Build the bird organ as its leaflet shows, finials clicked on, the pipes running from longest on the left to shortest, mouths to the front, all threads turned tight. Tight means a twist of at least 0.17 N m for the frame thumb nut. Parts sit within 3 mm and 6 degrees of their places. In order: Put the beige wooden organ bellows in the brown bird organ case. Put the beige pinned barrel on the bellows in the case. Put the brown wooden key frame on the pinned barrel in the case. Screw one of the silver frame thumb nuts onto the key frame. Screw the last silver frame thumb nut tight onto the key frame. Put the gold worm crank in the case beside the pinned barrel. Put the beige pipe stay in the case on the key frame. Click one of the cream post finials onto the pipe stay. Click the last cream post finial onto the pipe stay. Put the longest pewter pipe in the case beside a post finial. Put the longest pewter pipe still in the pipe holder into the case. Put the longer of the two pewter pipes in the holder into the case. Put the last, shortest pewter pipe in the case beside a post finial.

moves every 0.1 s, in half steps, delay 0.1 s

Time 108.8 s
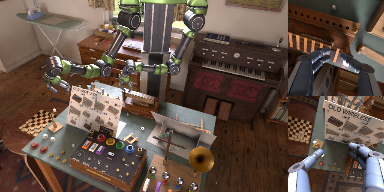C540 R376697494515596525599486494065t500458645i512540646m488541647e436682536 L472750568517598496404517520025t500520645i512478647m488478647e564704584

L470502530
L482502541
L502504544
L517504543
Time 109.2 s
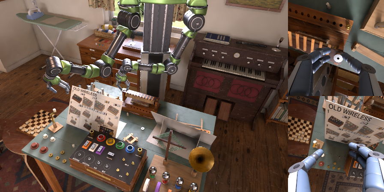C540 R376697494515596525599486494065t500458645i512540646m488541647e436682536 L467750572517598496404517520029t500524646i512478647m488478647e560703585

L532502530
L541502518t500498500
L541502499t500497499
L539504484
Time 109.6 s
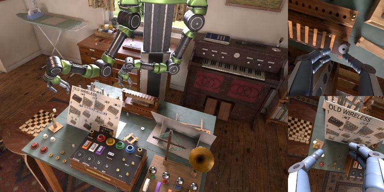C540 R376697494515596525599486494065t500458645i512540646m488541647e436682536 L473750578517599496404517520030t500525646i512478647m488478647e564704587

L528502470
L516504459t500498500
L498504454
L484504455
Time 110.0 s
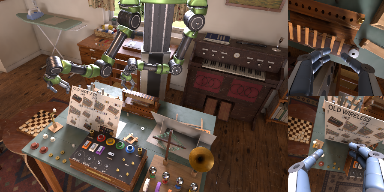C540 R376697494515596525599486494065t500458645i512540646m488541647e436682536 L477750573516599496404517520025t500520645i512478647m488478647e569705587

L469504466t500502501
L458504478t500504501
L455504498
L458502513t500505501
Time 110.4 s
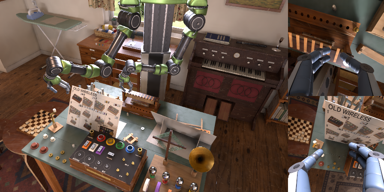C540 R376697494515596525599486494065t500458645i512540646m488541647e436682536 L472750568517598496404517520024t500519645i512478647m488478647e563704584

L470502530t500505501
L481502539t500505501
L492504533
Lt500501500
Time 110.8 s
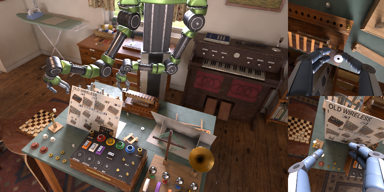C540 R376697494515596525599486494065t500458645i512540646m488541647e436682536 L467750572517598496404517520030t500525646i512478647m488478647e560703585

L501502506
Lt500498500
hold
Lt500497499
hold
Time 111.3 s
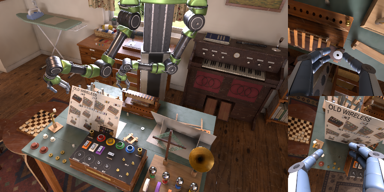C540 R376697494515596525599486494065t500458645i512540646m488541647e436682536 L467750574517599496404517520029t500525646i512478647m488478647e560703585

hold
L510502511t500498499
L520500521
L534502522t500497500
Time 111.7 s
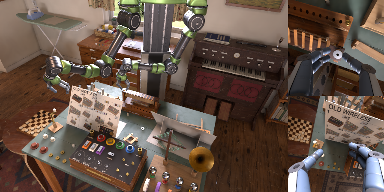C540 R376697494515596525599486494065t500458645i512540646m488541647e436682536 L468750574517599496404517520029t500524645i512478647m488478647e560703585

L542502514
L544504498t500495499
L541504483
L530504468t500495499
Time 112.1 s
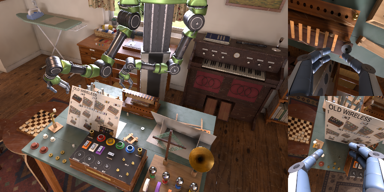C540 R376697494515596525599486494065t500458645i512540646m488541647e436682536 L474750577517599496404517520028t500523645i512478647m488478647e566705587

L518502457
L499502452
L485502457t500502500
L470502468t500503501
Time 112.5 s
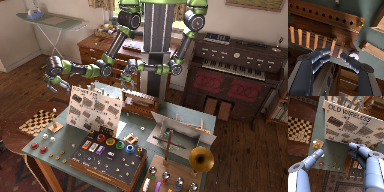C540 R376697494515596525599486494065t500458645i512540646m488541647e436682536 L477750570517599496404517520024t500519645i512478647m488478647e568705586

L463502481t500503501
L459504499t500503501
L462502514t500502500
L471502528
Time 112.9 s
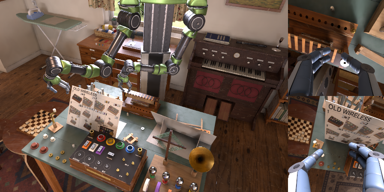C540 R376697494515596525599486494065t500458645i512540646m488541647e436682536 L471750568517598496404517520027t500522646i512478647m488478647e563704584

L483502537
L502502544t500501500
L517502543
L531504532
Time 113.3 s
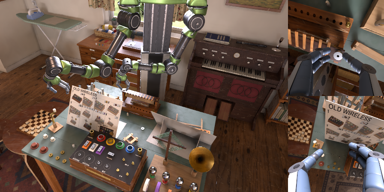C540 R376697494515596525599486494065t500458645i512540646m488541647e436682536 L468750574517599496404517520030t500526646i512478647m488478647e560703585

L541504518t500497500
L543504500
L541504483t500495499
L530502468
